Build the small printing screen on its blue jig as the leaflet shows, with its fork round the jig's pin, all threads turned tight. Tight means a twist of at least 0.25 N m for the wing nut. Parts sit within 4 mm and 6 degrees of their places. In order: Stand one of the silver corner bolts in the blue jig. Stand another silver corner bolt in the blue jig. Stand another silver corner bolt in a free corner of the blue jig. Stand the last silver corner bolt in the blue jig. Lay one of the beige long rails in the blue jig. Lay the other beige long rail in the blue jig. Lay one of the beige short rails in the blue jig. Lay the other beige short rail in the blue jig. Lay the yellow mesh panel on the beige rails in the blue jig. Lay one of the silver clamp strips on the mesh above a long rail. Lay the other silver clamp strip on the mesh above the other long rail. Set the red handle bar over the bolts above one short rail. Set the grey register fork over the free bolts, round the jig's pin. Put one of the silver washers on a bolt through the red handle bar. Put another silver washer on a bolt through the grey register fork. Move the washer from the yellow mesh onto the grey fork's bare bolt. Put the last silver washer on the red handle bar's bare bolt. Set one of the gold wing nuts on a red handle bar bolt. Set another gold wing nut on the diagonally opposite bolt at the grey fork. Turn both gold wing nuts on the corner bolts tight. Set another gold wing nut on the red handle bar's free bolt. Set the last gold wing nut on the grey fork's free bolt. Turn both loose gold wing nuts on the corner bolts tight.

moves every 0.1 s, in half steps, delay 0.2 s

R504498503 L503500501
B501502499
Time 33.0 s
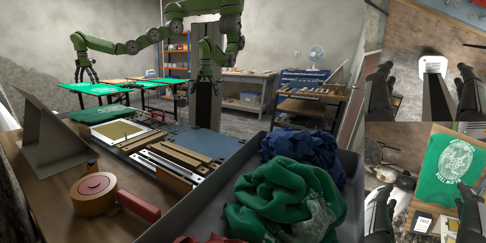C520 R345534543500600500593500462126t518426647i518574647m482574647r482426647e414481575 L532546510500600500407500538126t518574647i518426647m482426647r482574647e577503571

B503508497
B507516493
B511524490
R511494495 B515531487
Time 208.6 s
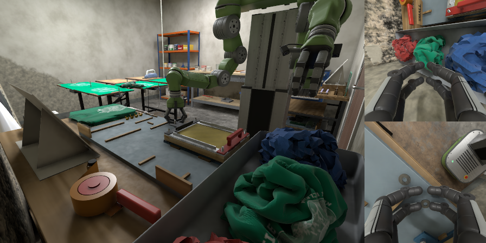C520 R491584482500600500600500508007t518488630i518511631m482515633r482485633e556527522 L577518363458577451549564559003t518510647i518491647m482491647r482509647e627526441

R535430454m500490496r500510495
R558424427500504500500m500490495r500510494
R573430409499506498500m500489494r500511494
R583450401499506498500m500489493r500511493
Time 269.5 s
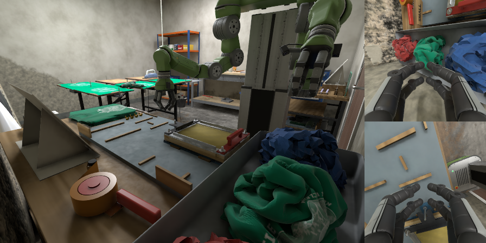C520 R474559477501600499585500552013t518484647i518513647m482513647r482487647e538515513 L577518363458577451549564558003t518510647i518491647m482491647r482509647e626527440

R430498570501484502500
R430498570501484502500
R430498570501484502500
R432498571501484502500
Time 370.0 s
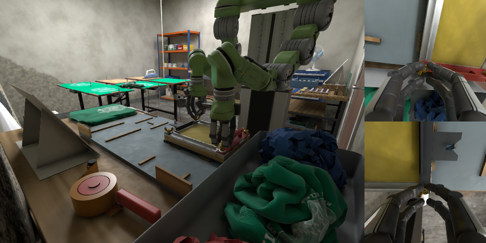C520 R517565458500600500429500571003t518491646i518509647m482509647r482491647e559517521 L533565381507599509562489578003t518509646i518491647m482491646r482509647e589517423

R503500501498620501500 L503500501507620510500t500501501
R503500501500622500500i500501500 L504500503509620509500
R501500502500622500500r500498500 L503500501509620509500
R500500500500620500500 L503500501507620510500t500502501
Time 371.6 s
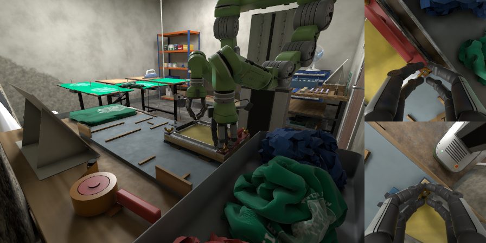C520 R517566458500600500600500491003t518491646i518509646m482509647r482491646e558526520 L534566381507599508502508400005t518511647i518491647m482490646r482509647e589513424

R503496501 L503494501505566506500t500499500
R503488501500472500500 L503488501499472498500
R501484502500404500500r500498501e499488498 L503482501494406492500m500500501e496492497
R501482502500382500500r500500501e498498496 L502478504491384491500e497492499
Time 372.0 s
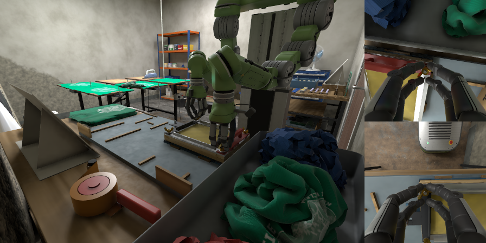C520 R517565458500600500578500438003t518491646i518510646m482509647r482490647e558524520 L534565381507599508447510416004t518511648i518491647m482491646r482509647e589513424

R501486502500380500500r500501499 L502484504491382491500t500499499e496500497
R503492501500380500500r500502499 L501492502491380491500
R503496501500380500500 L502496499493380490500
R503498501498380501500 L503500501493380490500
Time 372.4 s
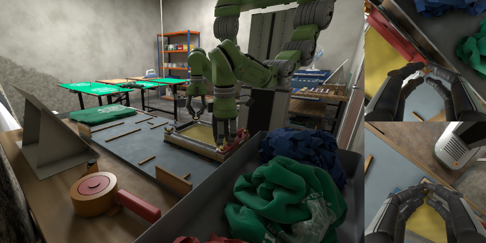C520 R517562458500600500598500519003t518491646i518510646m482509647r482489647e558521520 L533562381507599507529505404003t518510647i518491647m482490647r482509647e589513424

R501500502498380501500 L503498501491382491500
R501500502500380500500e502472504 L502498504491382491500
R501498502500380500500e501478502 L501498502491380491500
R503498501498382501500e500494500 L503500501493380490500e496508497
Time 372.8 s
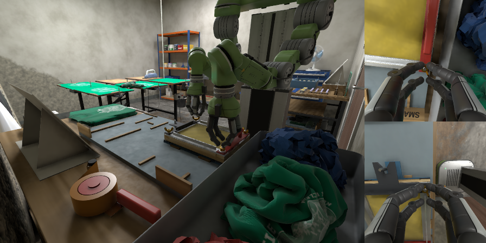C520 R517562458500600500547500588003t518490646i518510646m482509647r482490647e558516521 L533562381507599508593496462003t518509646i518491647m482491647r482509647e588515423

R503500501498380501500e499504498 L503498501493380490500e498498496
R500498500500380500500e498502496 L503496501491382491500e500494500
R501500502500390500500 L503502501492390493500
R504506503500406500500 L503506501495406494500
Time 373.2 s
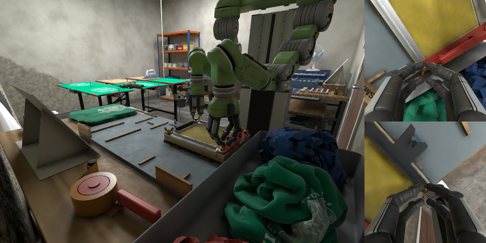C520 R517562458500600500460500592003t518491646i518510646m482509647r482490647e558515521 L533562381507599508587489549003t518509646i518491647m482491647r482509647e588516423

R503510501 L503512501
R503516501500514500500 L501516502501516502500
R501516502498570501500 L501516502503568505500
R501508502498602501500 L502508504506600508500
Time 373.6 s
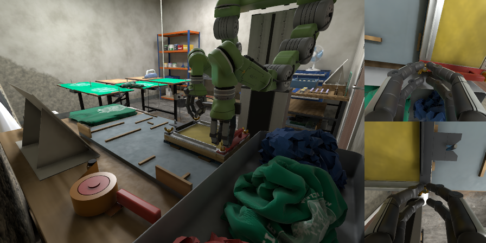C520 R517564458500600500421500561003t518491646i518510646m482509647r482490647e559515522 L533564381507599509552489585003t518509646i518491647m482491647r482509647e588517423

R501504502500618500500 L504504503507616510500
R501502502500622500500i500501501 L503502501507620510500t500501501
R501500502500620500500e498512496 L503500501509620509500t500502501m500499500e499502498
R501500502500620500500 L503500501509622509500
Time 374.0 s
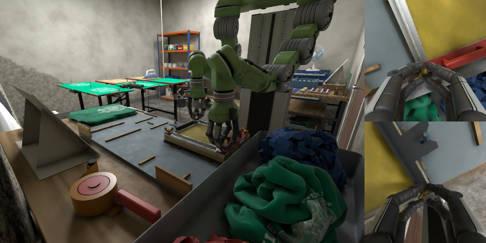C520 R517566458500600500485500599002t518491646i518509646m482509647r482491646e558520521 L533566381507599508596491526001t518508646i518491647m482491647r482509647e589517424

R502500499502622499500i500502501 L503500501509620509500
R502500499502622499500 L503500501507620510500t500503502
R501500502500620500500 L503500501507620510500t500504502
R501500502500620500500r500499501e498514496 L503498501507620510500
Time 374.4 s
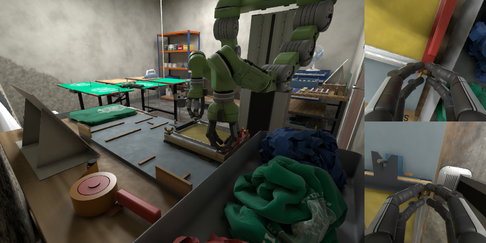C520 R517566458500600500568500573003t518491646i518509647m482509647r482491646e558524520 L533566381507599508581499441001t518508646i518491647m482490647r482509647e589516424

R503500501500620500500e498504496 L503500501509620509500e501492502
R503500501500622500500r500498501e499502498 L502500499509622509500t500504501
R501500502500622500500e499500498 L502500499508622512500e499494498
R501500502500620500500 L503498501508620512500
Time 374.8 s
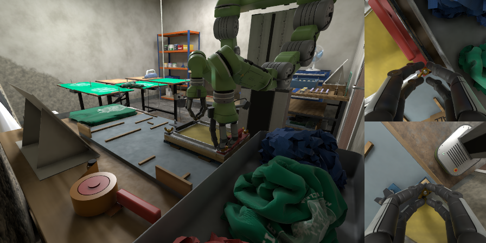C520 R517566458500600500600500493003t518491646i518510647m482509647r482491647e558526520 L534566381507599508504508400003t519510647i518491647m482490647r482509647e589514424

R501496502500568500500i500500499 L503494501505566506500m500501500
R503490501500474500500 L503486501496472497500
R503484501500404500500 L501480502492406493500t499500500
R503482501500382500500 L502480504493384490500t500498499
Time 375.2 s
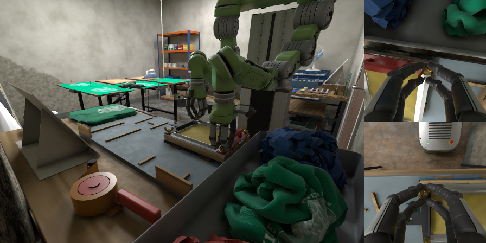C520 R517565458500600500578500438003t518491646i518510647m482509647r482491647e558526520 L534565381507599508447510416006t519512647i518491647m482490647r482509647e589514424

R501486502500380500500r500501499 L503484501493380490500
R501494502500380500500 L503492501491380491500t500498499
R501498502500380500500 L501498502491380491500t500499500
R503498501500380500500e502472504 L501498502493382490500
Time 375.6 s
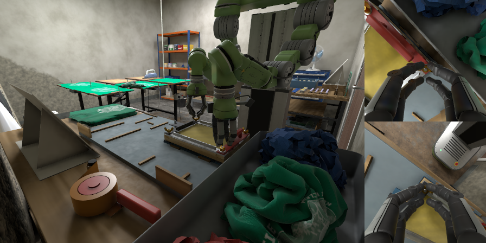C520 R517562458500600500598500519003t518490646i518510646m482509647r482490647e558520521 L534562381507599508529505405004t518511647i518491647m482491647r482509647e589514423

R502498499498380501500 L501498502493380490500
R503498501498380501500e500488500 L503498501493380490500
R501498502500380500500e499502498 L503498501491380491500e497506495
R501500502500380500500 L503498501491382491500
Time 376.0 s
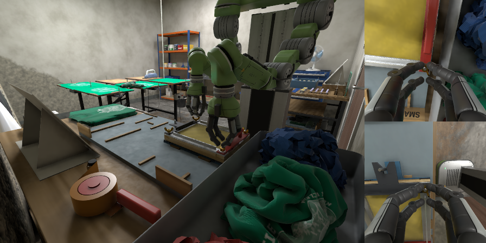C520 R517562458500600500547500588003t518491646i518510646m482509647r482491646e559515521 L533562381507599508593496463003t518510647i518491647m482491647r482509647e588516423

R500498500498380501500e499502498 L503496501491382491500e499498498
R504500503500380500500e499506498 L503498501491380491500e499498498
R503500501500388500500 L501502502494388492500
R503504501500404500500e500498500 L502506504494406492500e499502498
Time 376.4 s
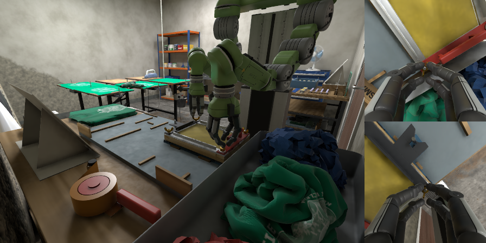C520 R517563458500600500461500592003t518491646i518510646m482509647r482491646e558515521 L533562381507599508587490548003t518510647i518491647m482491647r482509647e588516423

R501510502 L503512501
R501516502500516500500 L503518501501516502500
R501516502500570500500 L503516501504568507500
R501508502498602501500e499516498 L504510503507600510500e502506504
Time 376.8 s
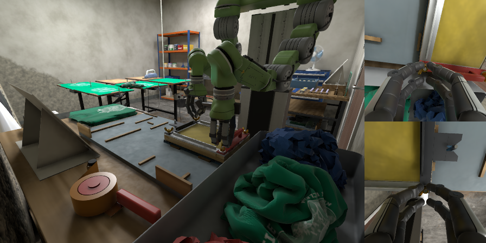C520 R517564458500600500421500561003t518491646i518510646m482509647r482491646e559516521 L533564381507599509552489585003t518510647i518491647m482491647r482509647e588517423

R501504502500618500500i500500501r500499501 L504504503509616509500m500499500e500504500
R503502501500622500500i500501501 L503500501507620510500
R503500501500622500500 L501498502507620510500
R503500501500622500500i500501501r500498501 L503498501509620509500t500502501
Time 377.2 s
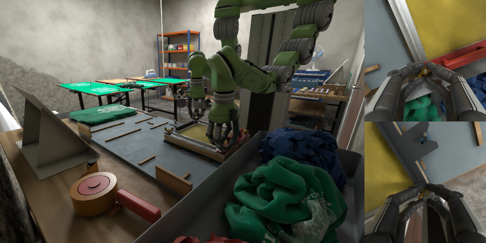C520 R517566458500600500484500599002t518491646i518509646m482509647r482491646e558520521 L533566381507599508596491526002t519508646i518491647m482491647r482509647e589518423

R503500501500624500500 L503500501509622509500t500502501
R503500501502622499500r500498501 L503500501507620510500t500503501
R503500501502620499500e496510493 L503500501507620510500
R500500500500620500500i500502501r500498501 L503500501509620509500
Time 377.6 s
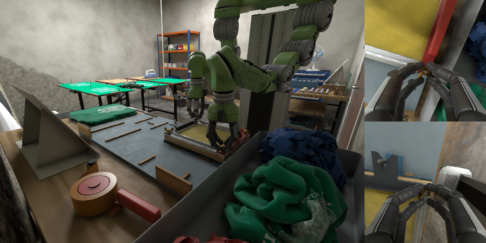C520 R517566458500600499568500573002t518491646i518509646m482509647r482491646e558525520 L533566381507599508580499441002t519508646i518491647m482491646r482509647e589517424

R500502500500594500500 L503500501506594508500t499503501
R501502502500546500500 L503500501503546505500t499504501
R503500501 L502498499
hold
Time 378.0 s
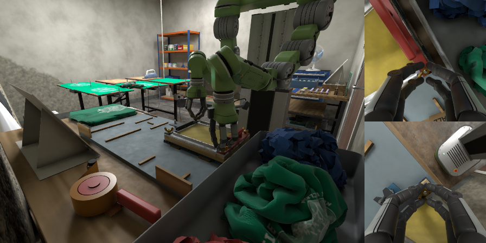C520 R517566458500600500600500508003t518491646i518509647m482509647r482491647e557527520 L534566381507599508519506402002t518509646i518491647m482490647r482509647e589515424

L502498499500500500500
Ri500502500
Lt500502501
R501500502500528500500e499496498 L501498502501526502500
R501498502500576500500r500499500 L501498502505574506500
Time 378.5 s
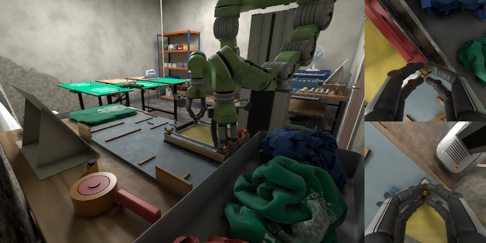C520 R517566458500600500600500507003t518491646i518510647m482509647r482490647e557527520 L534566381507599508517507402004t518510647i518491647m482490647r482509647e589515424

R501498502500608500500 L503500501507608510500t500501501
R503500501500618500500 L503500501507618510500
R503496501500568500500 L501494502504568505500
R500488500500472500500 L503488501499474498500t501500500m500501500
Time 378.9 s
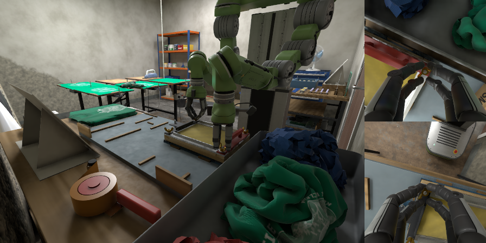C520 R517566458500600500581500441004t518491646i518510647m482509647r482491647e557530519 L533566381507599508451510414005t518511647i518491647m482490647r482509647e589513424

R501484502500404500500 L503482501494406492500t500499500
R503482501500382500500i500499500 L504480503491382491500t500499499
R503486501500380500500r500501500 L502482504491380491500t500499499
R503492501500380500500 L501492502493380490500
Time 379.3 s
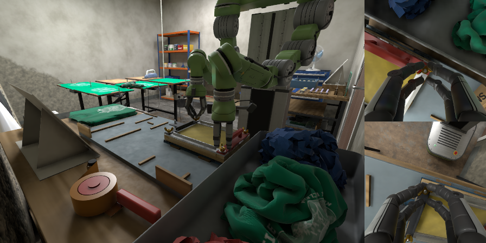C520 R517563458500600500599500486004t518490646i518511647m482509647r482490647e557526519 L534563381507599507496508400004t519510647i518491647m482491647r482509647e589513424

R501498502500380500500 L500496500493382490500
R501500502498380501500 L502498499491382491500
R501498502498382501500 L503500501491380491500
R503498501500382500500 L504498503493380490500
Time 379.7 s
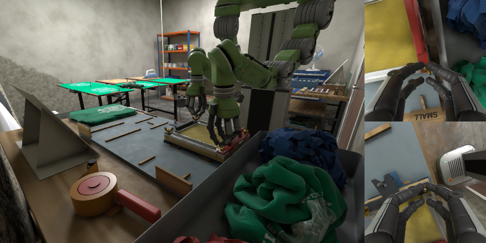C520 R517563458500600500573500568003t518490646i518510647m482509647r482491647e558520520 L533562381507599508575500434003t519510647i518491647m482491647r482509647e589514423

R503498501500380500500e502470504 L504498503493380490500
R501498502498380501500 L503498501491382491500
R501498502498380501500e501494502 L501498502491382491500e500506500
R501498502500380500500 L501498502491380491500
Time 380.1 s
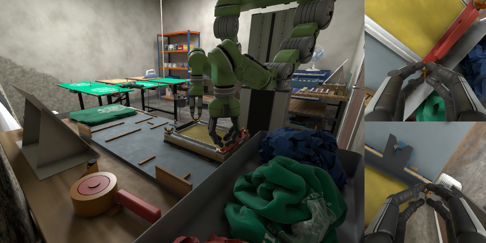C520 R517563458501600500493500600003t518490646i518510647m482509647r482491647e559515521 L534562381507599508598491517003t519510647i518491647m482491647r482509647e588516423

R503502501500390500500e498506496 L501502502494390492500e498502496
R503506501500404500500 L503504501495406494500
R501510502 L503512501
R501516502500516500500 L503518501501514502500
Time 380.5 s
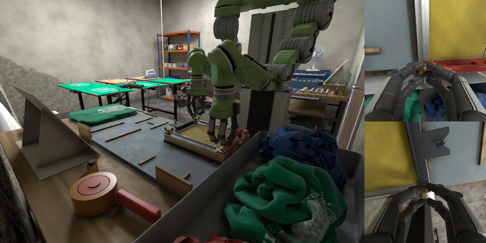C520 R517563458500600500423500564003t518490646i518510647m482509647r482491647e559515521 L533563381507599509555489583003t519510647i518491647m482491647r482509647e588517423

R503516501498570501500 L504518503504568505500
R503508501498602501500 L503508501506602508500
R501504502500618500500r500499500 L503502501507616510500m500499500
R501502502500622500500 L503500501507620510500
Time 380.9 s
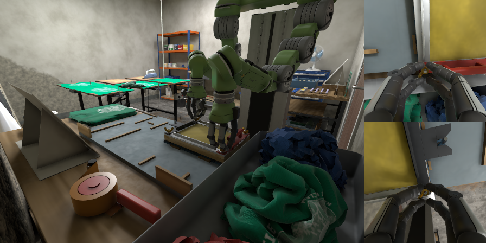C520 R517566458500600500452500588002t518491646i518509646m482509647r482491646e559519522 L533566381507599508582489556003t519509646i518491647m482491646r482509647e589517423

R503500501500622500500 L503500501509620509500t499501501e498500501
R503500501502622499500 L503500501509620509500
R503500501502624499500r500498500 L503500501507620510500
R503500501500622500500i500502500e497514495 L503500501507620510500t499502501
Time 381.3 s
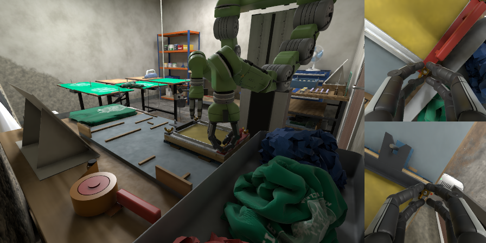C520 R517566458500600500539500592002t518491646i518509646m482509647r482491646e558524520 L533566381507599508595495471002t519508646i518491647m482491646r482509647e588517423

R503500501500622500500e499502498 L503500501509622509500e501494502
R500500500500620500500i500503501r500499501 L503500501509622509500t499503501
R500500500500620500500e498504496 L502500499507620510500e498498496
R501500502500620500500e499498498 L502500499507620510500e500500500
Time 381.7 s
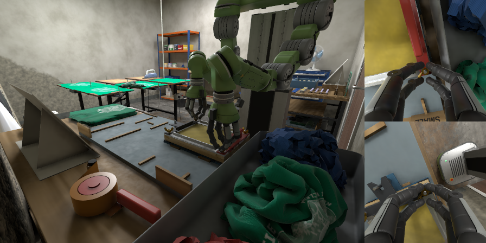C520 R517566458500600500596500527002t518491646i518509646m482509647r482491646e558526520 L533566381508599508536505407002t518508646i518491647m482490646r482509647e589516424

R503500501500622500500e499498498 L503500501508620512500t500504502
R503500501500622500500r500498501e499500498 L503500501510620511500t500505502e504496500
R503496501500568500500i500502501 L502496499504568505500t500505502
R501490502500472500500r500498501 L502488499496472497500t500505502
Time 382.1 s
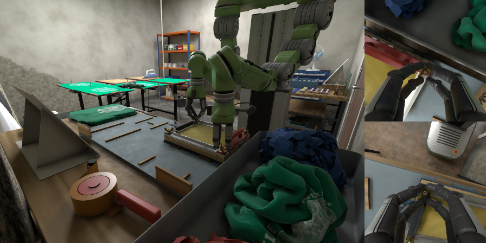C520 R517566458500600500581500441003t518491646i518509646m482509647r482491646e558526520 L534566381507599508450510414001t518508646i518491647m482490646r482509647e589515424

R501484502500404500500 L503480501492406493500t500504501
R503482501500382500500i500499500r500499500 L502480504494384492500t500500499
R503486501500380500500r500501499 L501484502494380492500t500497499
R503492501500380500500e502470504 L503490501493380490500
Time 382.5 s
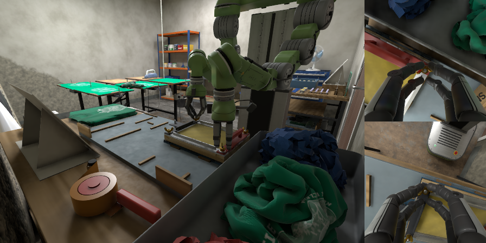C520 R517563458500600500599500486004t518490646i518511647m482509647r482489647e558521520 L533563381507599508496508400006t518512647i518491647m482490646r482509647e589515424

R501498502500380500500 L503496501493380490500
R500498500500380500500 L500498500491380491500
R501498502498380501500e500486500 L501500502491380491500
R503498501498380501500e501496502 L501498502493380490500e497508499
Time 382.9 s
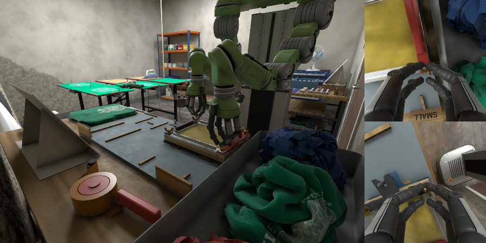C520 R517563458500600500573500568003t518490646i518510647m482509647r482490646e558516521 L534562381507599508575500434003t518510647i518491647m482490646r482509647e588516423

R503500501500380500500e499502498 L504498503493382490500e498500496
R503498501500380500500e498504496 L503496501493382490500e499494498
R501500502500380500500e499504498 L503498501493380490500e499494498
R501500502500380500500 L503498501491380491500
